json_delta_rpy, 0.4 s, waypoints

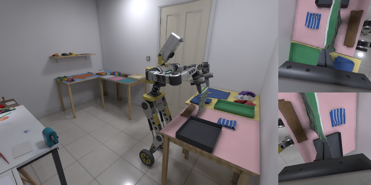R 439 -24 1023, 34 0 -94, 94 2 34, 2. L 435 223 1023, 33 -26 -91, -94 -2 -34, 2. Base. Camera 762 -1213 1429, -61 71 -34, 76 65 -2

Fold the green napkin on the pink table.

{"right": {"position": {"x": 25.0, "y": 1.6, "z": -20.0}, "rotation": {"roll": -0.1, "pitch": 0.0, "yaw": 0.3}, "grip": 0.00}, "left": {"position": {"x": 25.0, "y": 1.6, "z": -20.0}, "rotation": {"roll": 0.2, "pitch": 0.1, "yaw": 0.1}, "grip": 0.00}, "base": {"forward": 0.4, "left": 0.0, "turn_left": 0.0}}
